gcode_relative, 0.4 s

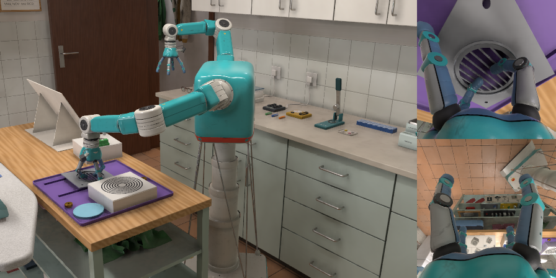R 326 -420 288, 0 0 -100, 0 100 0, 126, tips 0 -73 123, 72 0 123, 0 72 123, -72 0 123. L 501 413 12, 7 7 -100, 70 71 10, 22, tips 0 18 110, 93 0 111, 0 -17 110, -96 0 109. Base. Camera -89 1948 710, 8 -94 -32, -100 -9 1

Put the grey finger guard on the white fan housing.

T2 G91 G1 X0.2 Y-0.1 Z8.6 A0.0 B0.0 C0.0 S6.6
T2 M100 (thumb) 0.0 -6.5 -5.0
T2 M100 (index) -8.4 0.0 5.7
T2 M100 (middle) 0.0 7.7 -6.9
T2 M100 (ring) 5.8 0.0 4.9
